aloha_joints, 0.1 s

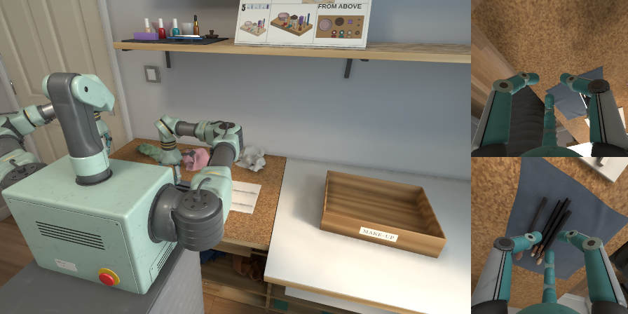R joints 94 -2 -95 78 -118 104 52, 486 95 61, 0 0 -100, -100 8 0, 30, tips 0 -23 146, 20 11 147, -20 11 147. L joints 100 66 -81 109 -129 133 -4, 429 370 171, 1 0 -100, 100 -1 1, 40, tips 0 28 147, 24 -14 146, -24 -14 146. Torso joints 271. Base. Camera -337 -390 666, 85 22 -47, 26 -97 1
[1.740, 1.144, -1.409, 1.908, -2.259, 2.325, -0.070, 0.28, 0.000, 0.028, 0.147, 0.024, -0.014, 0.146, -0.024, -0.014, 0.146, 1.638, -0.033, -1.655, 1.365, -2.055, 1.808, 0.903, 0.21, 0.000, -0.023, 0.146, 0.020, 0.011, 0.147, -0.020, 0.011, 0.147, 0.271, 0.000, 0.000, 0.000]

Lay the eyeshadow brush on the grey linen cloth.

[1.740, 1.144, -1.408, 1.909, -2.259, 2.325, -0.069, 0.28, 0.000, 0.028, 0.147, 0.025, -0.014, 0.147, -0.024, -0.014, 0.147, 1.638, 0.012, -1.639, 1.405, -2.071, 1.831, 1.055, 0.21, 0.000, -0.023, 0.146, 0.020, 0.011, 0.147, -0.021, 0.012, 0.147, 0.271, 0.000, 0.000, 0.000]
